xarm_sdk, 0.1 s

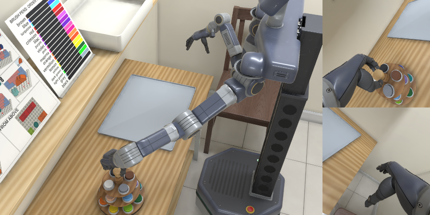R 402 -341 118, 0 0 -100, 100 0 0, 96, tips 15 -12 123, 21 106 124, 4 106 125, -13 107 122, -28 104 102. L 484 617 188, -1 0 -100, -87 49 0, 32, tips 15 -22 124, 24 -69 126, 6 -70 125, -10 -43 56, -22 -42 51. Base. Camera 63 1384 1357, 22 -68 -70, -95 -31 0
right.set_servo_cartesian([401.9, -341.0, 118.2, -180.0, -0.1, 90.0])
right.set_gripper_position(850)
right.move_thumb(15.0, -12.0, 123.1)
right.move_index(21.1, 105.6, 124.2)
right.move_middle(4.0, 106.3, 125.3)
right.move_ring(-12.5, 106.7, 121.6)
right.move_little(-28.1, 104.4, 102.2)
left.set_servo_cartesian([484.3, 616.8, 188.4, 179.8, -0.3, -119.1])
left.set_gripper_position(284)
left.move_thumb(15.4, -22.5, 124.1)
left.move_index(24.1, -69.3, 125.6)
left.move_middle(6.3, -69.9, 125.0)
left.move_ring(-9.8, -42.5, 56.0)
left.move_little(-22.1, -42.1, 51.1)
base.move(0.0, 0.0, 0.0)

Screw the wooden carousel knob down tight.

right.set_servo_cartesian([402.0, -341.0, 118.0, -180.0, -0.2, 90.1])
left.set_servo_cartesian([484.8, 616.4, 188.0, 179.8, 0.0, -101.3])
left.set_gripper_position(324)
left.move_thumb(15.9, -19.5, 124.1)
left.move_index(24.0, -71.7, 125.6)
left.move_middle(6.3, -72.3, 124.9)
left.move_ring(-9.9, -42.0, 56.6)
left.move_little(-21.6, -41.6, 51.5)
